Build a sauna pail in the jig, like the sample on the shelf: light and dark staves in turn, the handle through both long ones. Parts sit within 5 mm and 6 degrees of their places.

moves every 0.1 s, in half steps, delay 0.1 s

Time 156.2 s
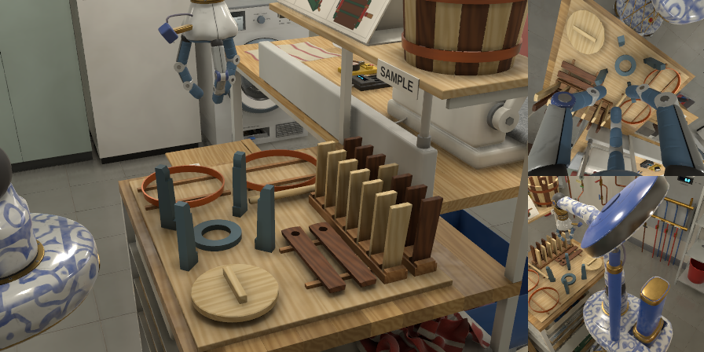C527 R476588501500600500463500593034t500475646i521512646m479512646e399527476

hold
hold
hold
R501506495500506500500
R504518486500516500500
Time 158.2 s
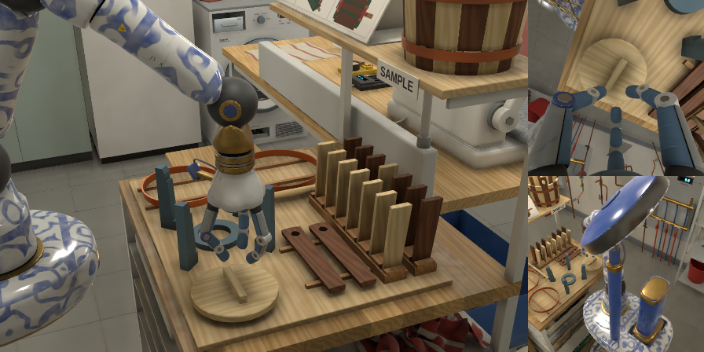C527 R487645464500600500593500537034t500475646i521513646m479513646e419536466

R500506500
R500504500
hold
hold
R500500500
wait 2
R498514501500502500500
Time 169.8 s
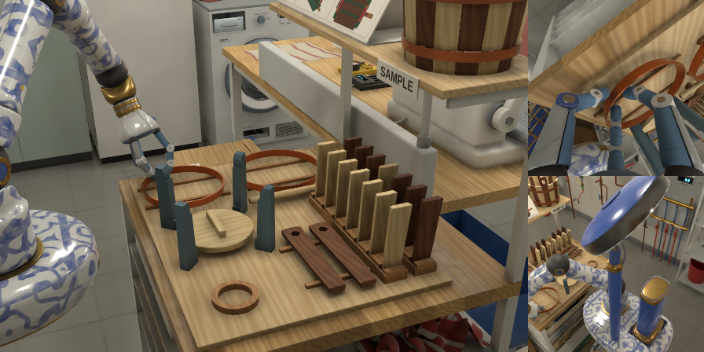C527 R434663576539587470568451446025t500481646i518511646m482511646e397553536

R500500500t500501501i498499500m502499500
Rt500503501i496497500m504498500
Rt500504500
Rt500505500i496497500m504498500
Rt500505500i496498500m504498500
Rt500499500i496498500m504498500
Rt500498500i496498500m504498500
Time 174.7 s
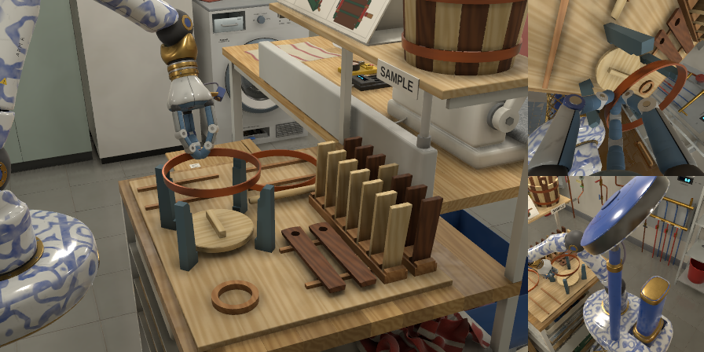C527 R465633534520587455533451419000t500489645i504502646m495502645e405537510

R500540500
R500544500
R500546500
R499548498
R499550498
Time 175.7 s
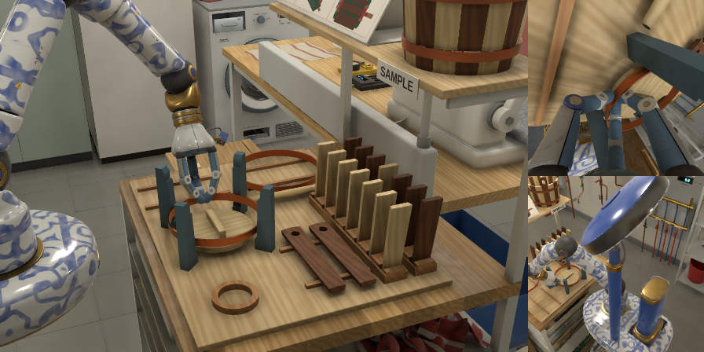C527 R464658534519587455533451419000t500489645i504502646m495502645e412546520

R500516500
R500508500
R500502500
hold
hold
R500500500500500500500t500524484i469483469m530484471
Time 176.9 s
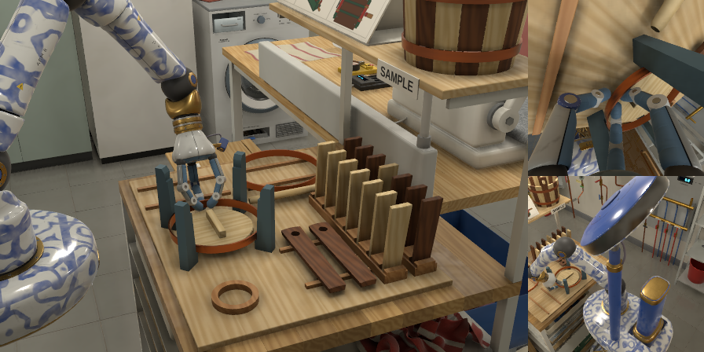C527 R464660534519587456533452419022t500479647i516509646m484509646e413547521

Ri501501500
R500492500
R500478500
R499472503500496500500
R503474510500488500500
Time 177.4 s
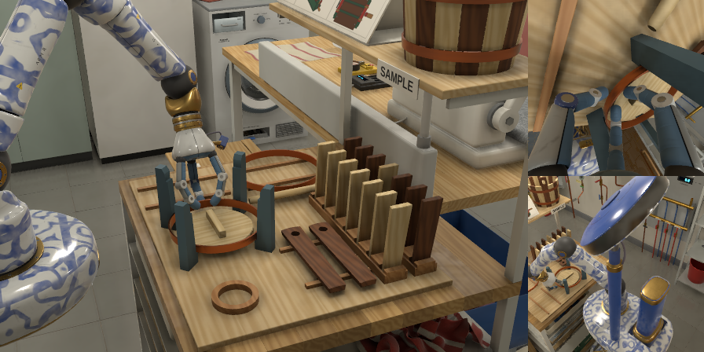C527 R465657534520587456533452419026t500478646i518511647m482510646e411545519

R509480525500476500500
R513488543500460500500
R520494562500442500500
R527496584500428500500
R532496597500420500500
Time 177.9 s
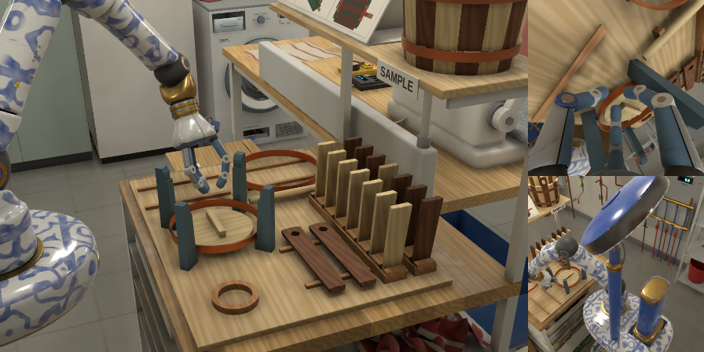C527 R469654547534588466561452437027t500478646i518511647m482510646e409545520

R534498603500414500500
R533498598500418500500
R528498585501426497500
R522500566501440497500
R514502545501456497500
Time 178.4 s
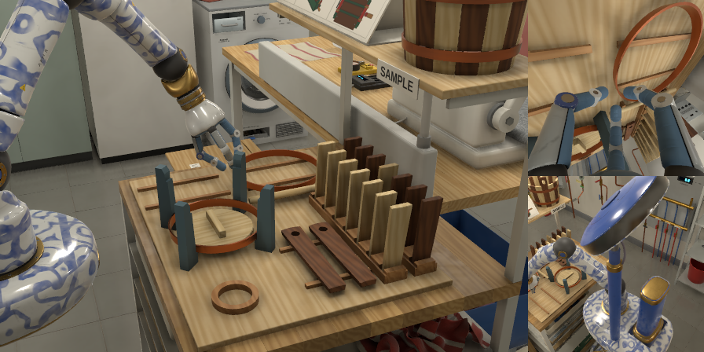C527 R477653573549587497587451495027t500478646i518511647m482510646e413547522

R509508525502472499500
R503514510
R501514502500496500500
R500510500500498500500
R500506500
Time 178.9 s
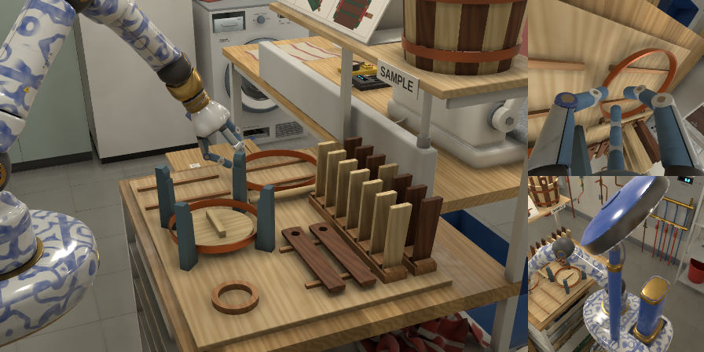C527 R479656579549587505586451511027t500478646i518511647m482510646e414549522

R500504500
hold
hold
hold
hold
R500514500
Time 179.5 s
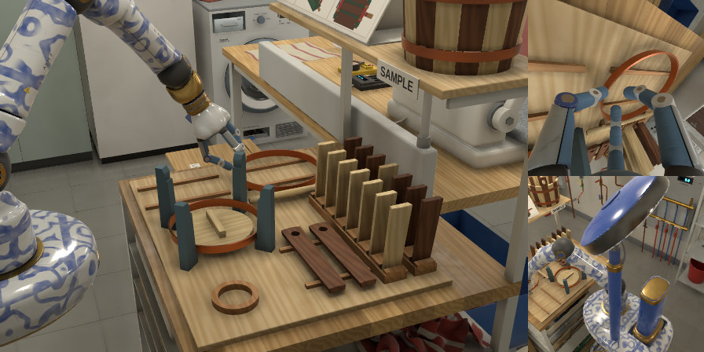C527 R479657579549587506586451511027t500478646i518511647m482510646e415549523

R499526498
R500530500
R500526500
R500514500
hold
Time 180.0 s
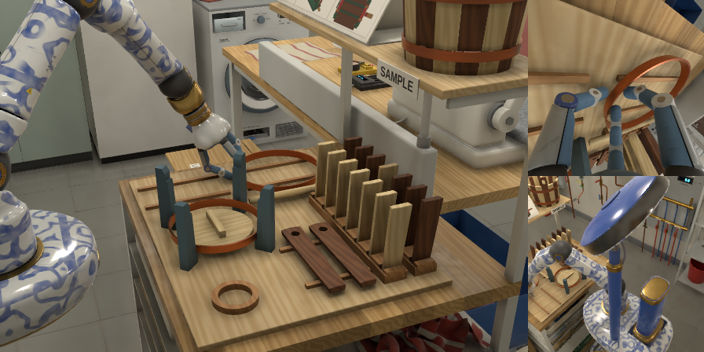C527 R479663579549587505586451511026t500479646i518511647m482510646e415552526

hold
Rt500503501i496498500m504498500
hold
Rt500504500i496497500m504498500
R500500500t500505500i496497500m504498500
Rt500505500i496497500m504498500
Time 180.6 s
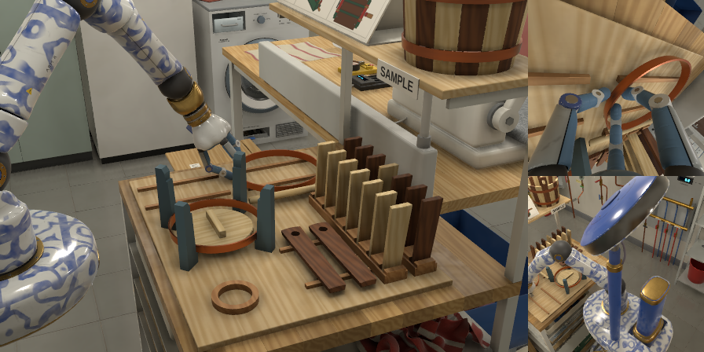C527 R479663579549587506586451511018t500483647i514508647m485508646e415552526

Rt500505500i496498500m504498500
Rt500500499i495498500m504498500
Rt500499500i495497500m504498500
Ri495497500m504497500
Ri495496499m505497500
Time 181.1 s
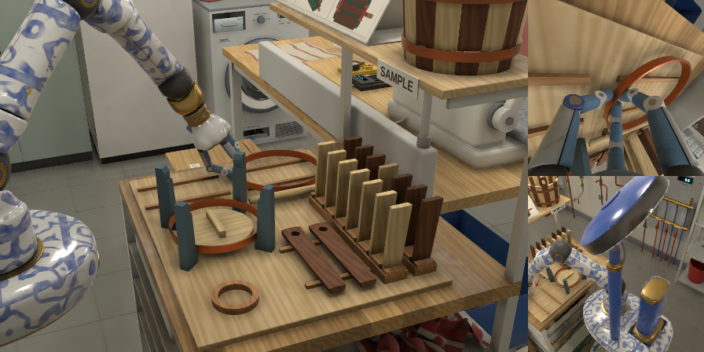C527 R479663579549587506586451511008t500485647i508505647m491506647e415552526

Ri496497499m505497500
Rt500507497i492495495m507496495
Rt500518490i478487483m521488483
Rt500528482i467481469m531482470
R500492500t500529480i466480465m533481467
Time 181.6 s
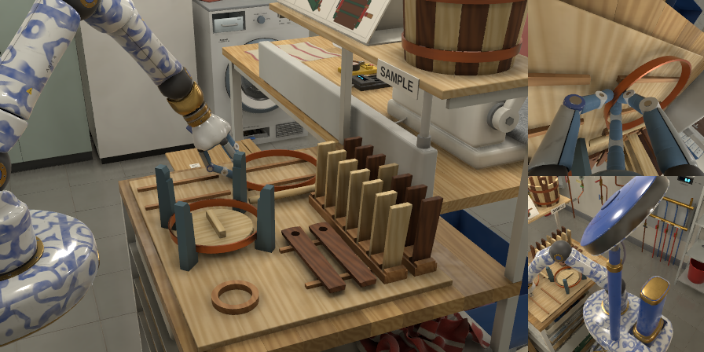C527 R479663579549587506586451511000t500488645i505503646m495503645e415552526

R500478500
R499462498499504498500e497484483
R497446495494510494500e489482485
R499428489490520490500
R496412484484530488500
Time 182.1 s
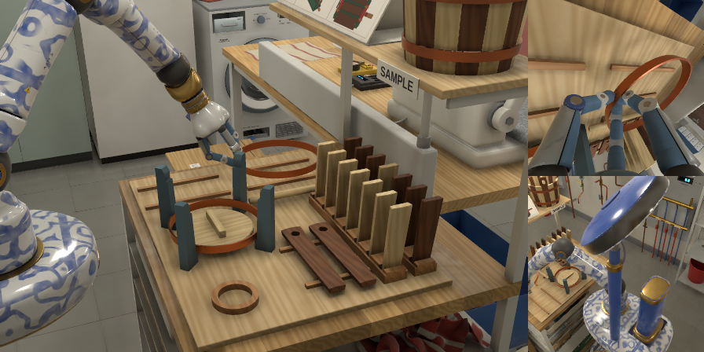C527 R479651577552586498585448506000t500489645i504502645m497503644e413548522

R494408473481538488500
R490414467484542488500
R484430456490546490500
R478448441498552492500
R473464425504560495500
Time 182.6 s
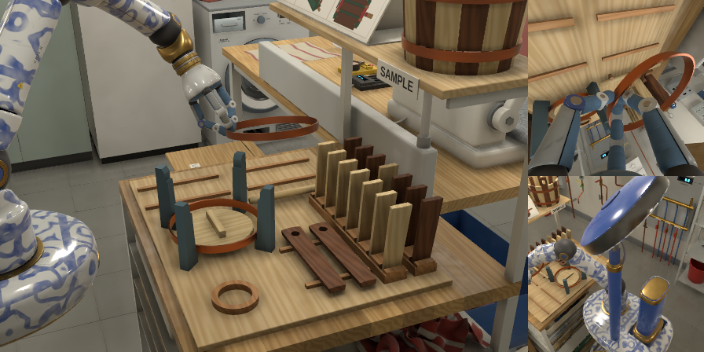C527 R475631565551580468578441477000t500490645i504502645m498504644e407544521

R468474412512568498500
R465482407515574498500
R464488410515574498500
R470492423513566499500
R479494443511552499500
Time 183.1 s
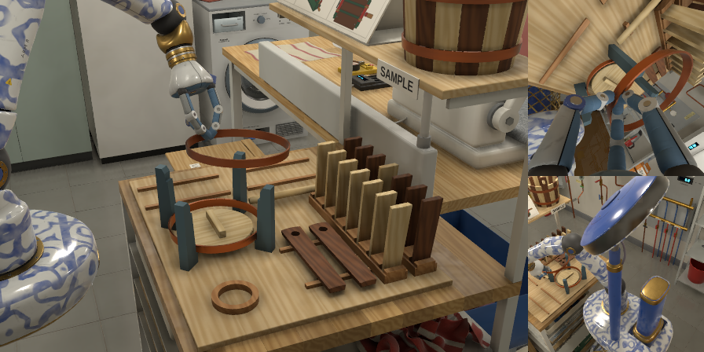C527 R466626542526585455546448428000t500489645i505502646m498504644e404538512

R486498464506534499500
R495506482503518501500
R499510494i466482466
R499508498
R499504498499502498500m529480470
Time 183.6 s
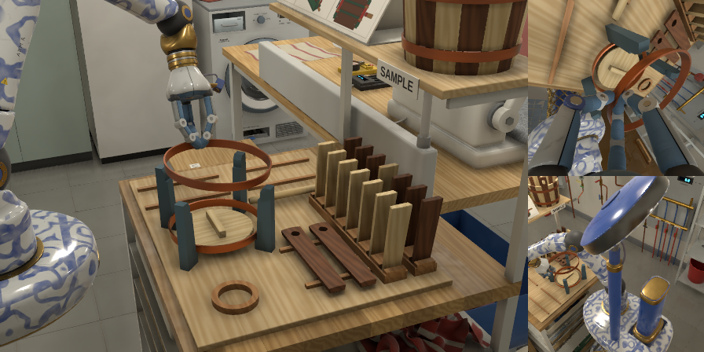C527 R464628537518587454533451420000t500490644i505501646m498505644e404537510

hold
hold
hold
hold
R499500498
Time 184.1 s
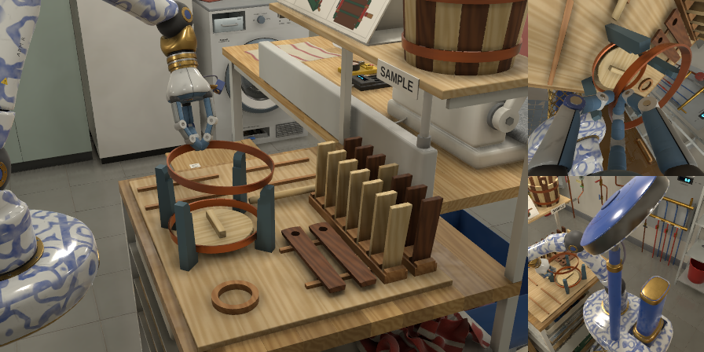C527 R464628537518587454532451419000t500489645i506501646m498505644e404537510

Ri465482465
R500498500
hold
hold
R500500500498506497500
R500500500498512492500
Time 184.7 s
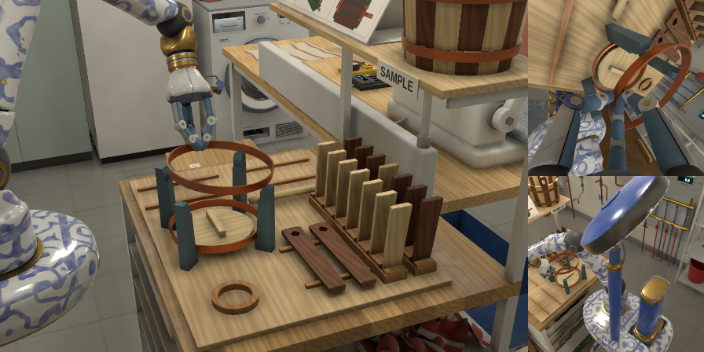C527 R464628536518587454530450419000t500489645i506501646m499505644e404537510

R499502503499516489500
R498502501498518488500
R500502500499516489500
R501500502499514491500
hold
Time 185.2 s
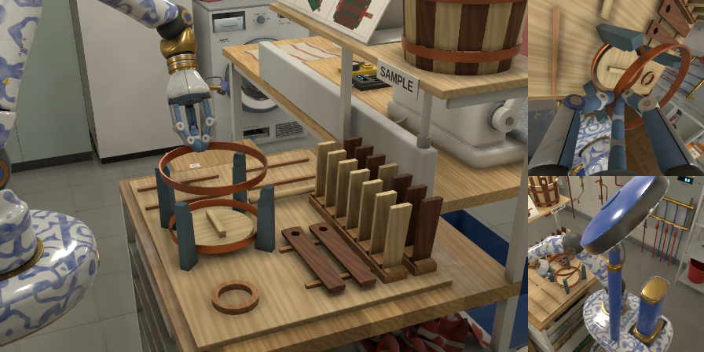C527 R464629537519585451513448416000t500489645i506501646m499505644e404538513

R498500501
hold
hold
R500506500497502499500
R499514498
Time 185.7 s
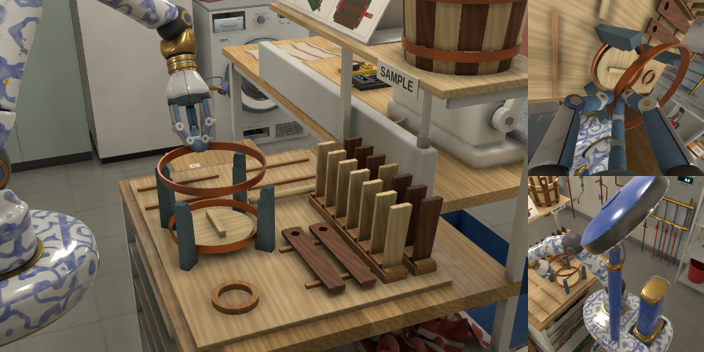C527 R464630537519584450512447416000t500489645i506501646m499505644e404539513

R500522500
R500528500499500498500
R497526499
R497522499
R500518500t500525483i466483467m527480472
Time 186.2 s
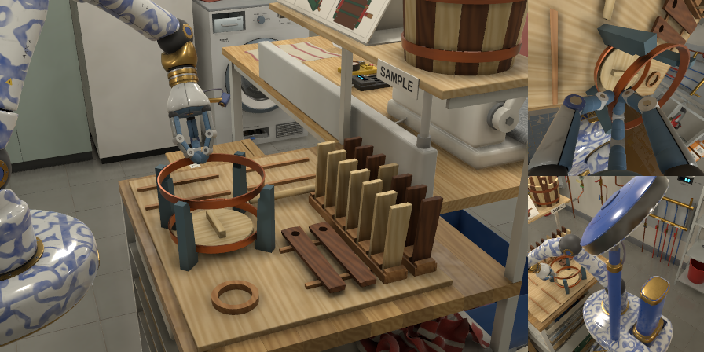C527 R463637537519584450511447416000t500489645i506501646m499505644e405540516

R502514499
R500508500
Rt500524484i467484469m526480473
hold
Rt500525484i467483468m527480473
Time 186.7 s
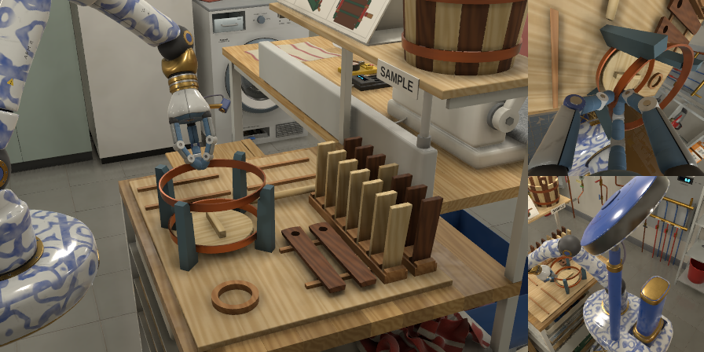C527 R463639537519584450511447416000t500489645i506501646m499505644e406541517

Rt500519488i473486477m522484480
Rt500507497i490495494m508494495
Rt500499500i501500500m499500500
Rt500499500i501500500m499500500
Rt500498500i500500499m498499500
Rt500498500i500500499m498499500
Rt500494500i504503499m493501500
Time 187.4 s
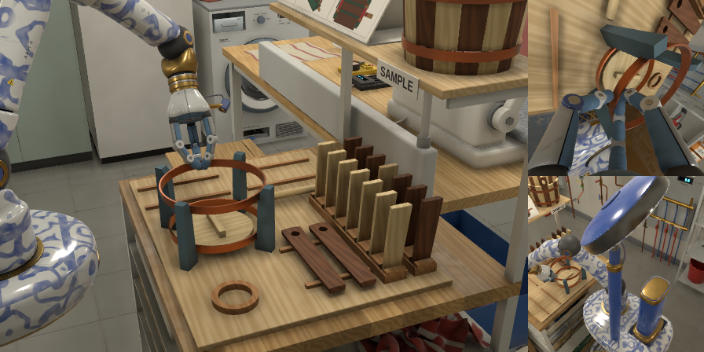C527 R463639537520584449511447416006t500487645i509503647m496508645e406541517

Rt500485501i512508499m484505501
Rt500485501i513509499m480506501
Rt500492501i509507500m480505501
Rt500500501m485503500
Rt500503500m489501500
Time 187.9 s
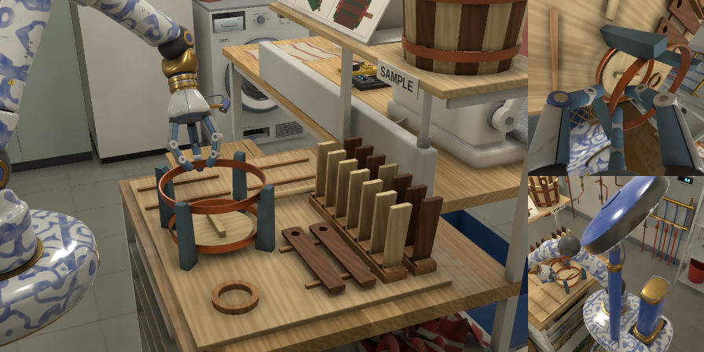C527 R464639537520584449511447416037t500473646i521512646m476516646e406541517

Rt500503500m492499500
Rt500501500m495497501
Rm497496501
Rm499495501
Rm500494501
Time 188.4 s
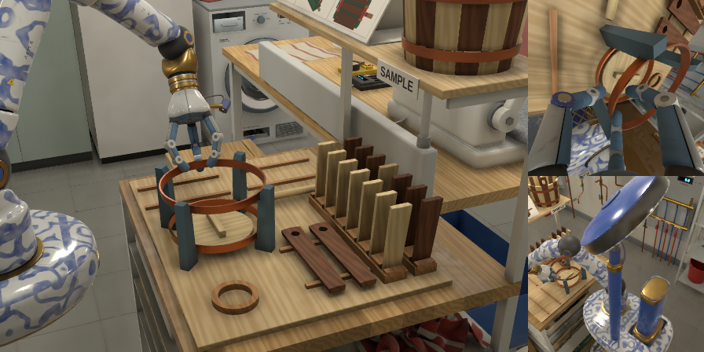C527 R463639537520584449511447416038t500475646i521512646m473516647e406541517

Rm501493501
Rm502492500
Rm503492500
R501498502m503492499
R501486502m503492499
R501472502502500499500
R513464502509498499500m502495499
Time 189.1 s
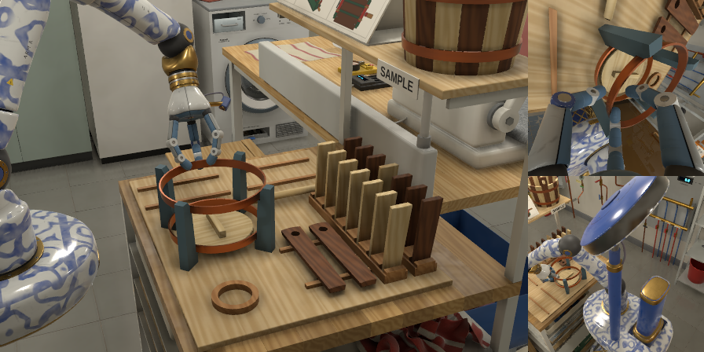C527 R464636537520584450511447416034t500475646i521512646m477509647e405540516

R533464502517496502500m502500499
R565466502527492503500m501504500
R593470502536486502500
R614476497542484501500m499503500
R626486495544482500500
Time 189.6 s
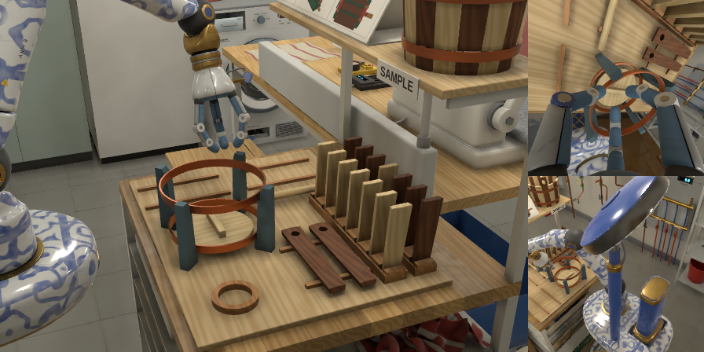C527 R483627538521595476521472406033t500475646i521512646m479511646e411537506

R631496492545482497500m500501500
R630504490544484496500
R616508493538484494500
R602512497534486495500e572534461
R581516504523492496500e564538475
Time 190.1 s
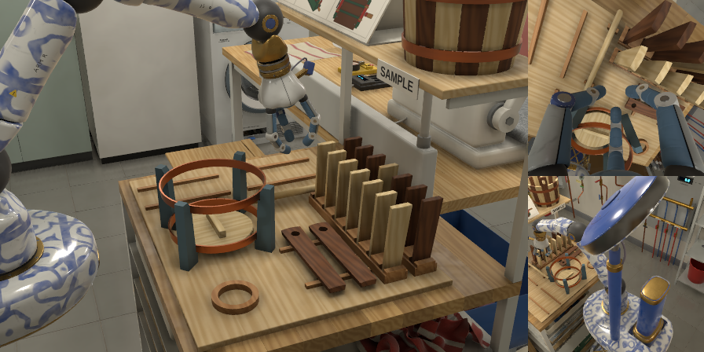C527 R516629538523596515535506406034t500475646i521512646m478512646e430545497

R562520511
R538520515503498498500
R523514512
R515508505
R509506504
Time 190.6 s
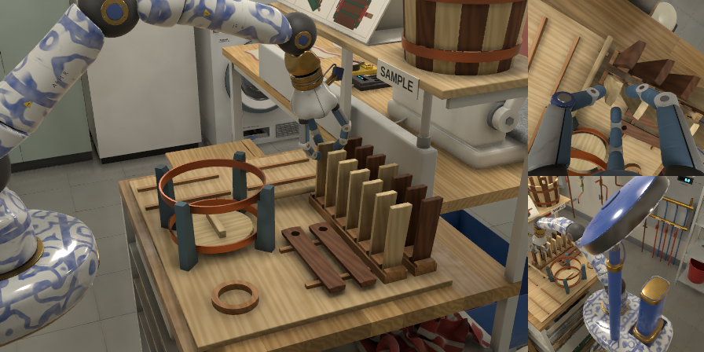C527 R527633540523595519536510407034t500475646i521512646m479512646e439553498

hold
R503500501
hold
hold
hold
hold
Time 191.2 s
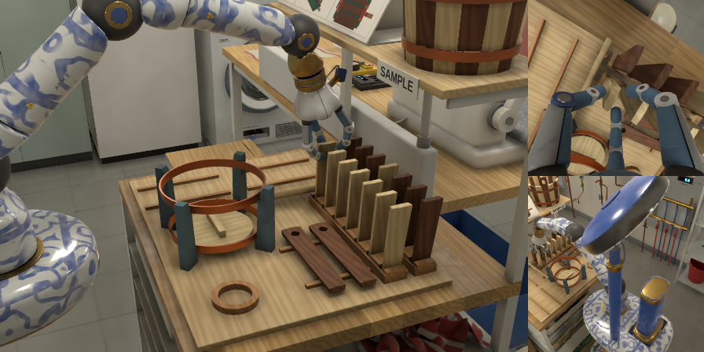C527 R528633541524595519536510407034t500475646i521512646m479512646e439553498

Rt500505500i496498500m504498500
hold
Rt500505500i496498500m504498500
Rt500505500i496498500m504498500
Rt500505500i496498500m504498500
Rt500505500i496498500m504498500
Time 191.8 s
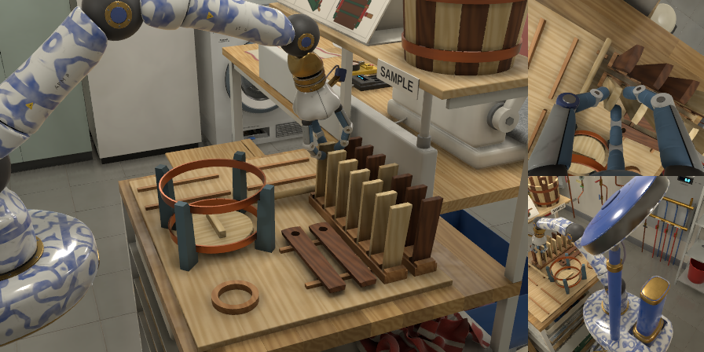C527 R528633541524595520536510407022t500481647i517510647m483510647e439553498

R500500500t500499500i496497500m504497500
Ri496497500m504497500
Ri495497500m504497500
Ri495497500m505497500
Ri497498500m505497500
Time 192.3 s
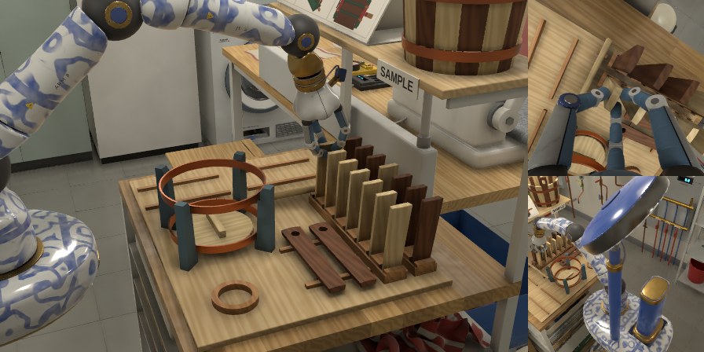C527 R528633541524595519536510407014t500480647i511507647m489506647e439553498

Rt500502499i498499499m501499499
Rt500509497i492495495m507496495
Rt500515494i485491490m514491490
Rt500518491i482488487m518489487
Ri485488488m515488488
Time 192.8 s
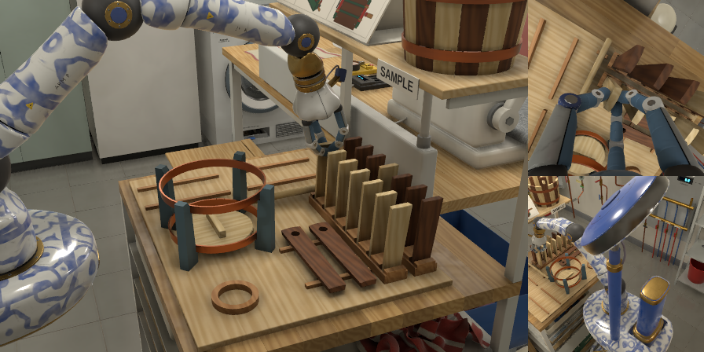C527 R528633541524595520536510407007t500482647i506505645m494505645e439554498

R499492498i485487489m515488489
R501476497
R497466495i486487489
R489464493500496500500
R479468491496482500500
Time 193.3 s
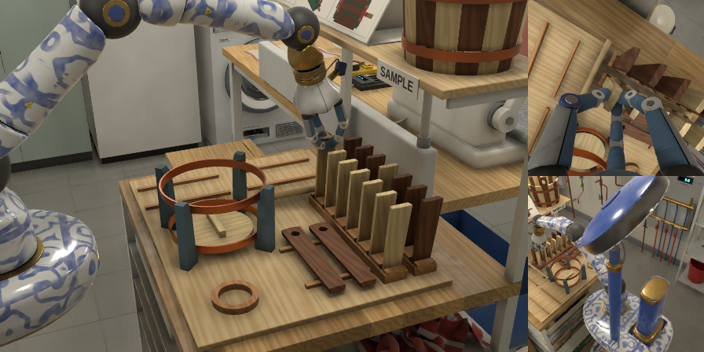C527 R527628540524595520537510408006t500483646i506505645m494505645e437551497

R469476490493462500500
R459478489491442501500i486487489m513488490
R450466489492426502500
R447454491492414502500
R446444494495410503500
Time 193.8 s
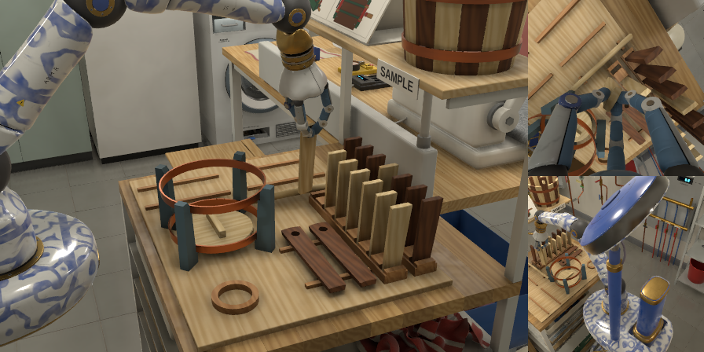C527 R516619537513597522577504436006t500482646i506505645m494504645e433546490

R449436495496410505500t500517491i487486489m513487490
R451434496498408504500
R451436496499408505500
R449438495500410507500
R453446495500416507500
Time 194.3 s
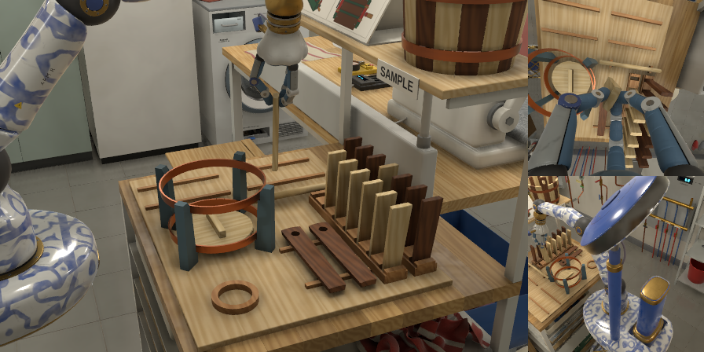C527 R502602536491597521598506518006t500482647i506504645m494504645e434546487

R458454494499424505500
R466466497499442505500t500518491i488487490m512487490
R477480497499464505500
R490490499499482503500
R496496500501492502500
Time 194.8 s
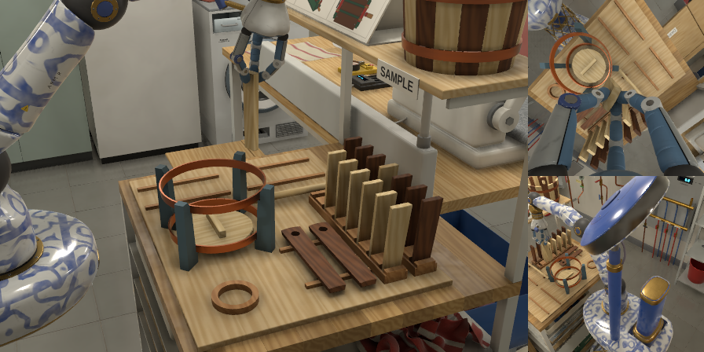C527 R492592534478597511575510566006t500482647i506504645m494504645e436547489

R496498500i489486490m511487491
R497498499498498501500
hold
hold
hold
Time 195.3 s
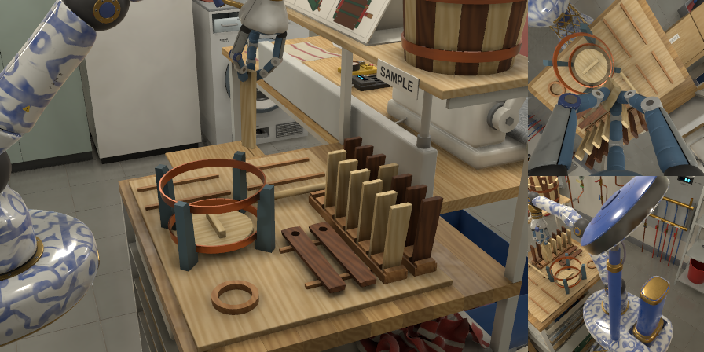C527 R492592534477597510573510568006t500481647i506504645m494503645e436547490

hold
R500500500t500519490m510487491
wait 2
R500508500499498503500i490486491m509487491
R500516500
R501528497499498503500
R500540493502498503500
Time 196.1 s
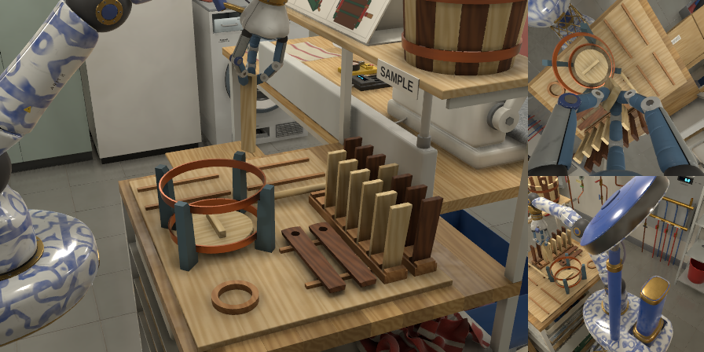C527 R491596534475596509572512569006t500481647i506503645m494503645e436548490

R500556493502500503500
R499566491502500503500t500520490i491486491m508486492
R499570491504500502500e506502478
R499570491
R499562494501500502500
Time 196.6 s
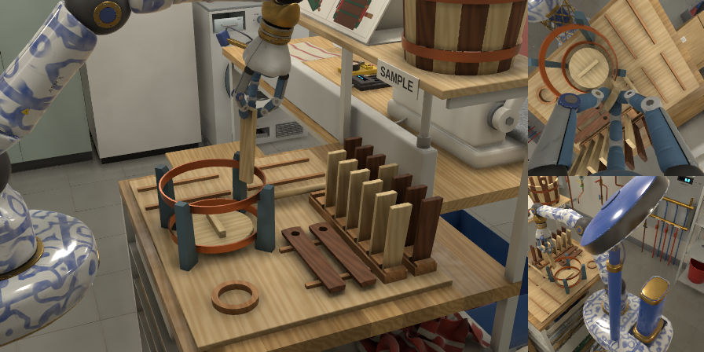C527 R491614532472595512571512569006t500481647i506503645m494503645e438548485

R498548497
R499536498
R499528498
R499522498502500496500
R497524499504500495500t500520489i492486492m507486492
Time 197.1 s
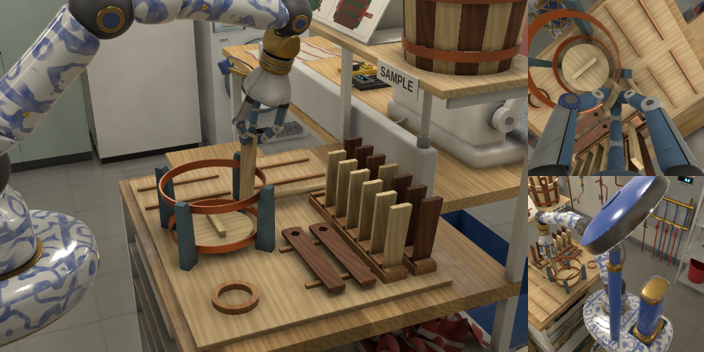C527 R491624531472595512571512570006t500481647i506503645m494503645e439549484

R497528499
R499534498
R499532498
R499526498498500501500
R499516498
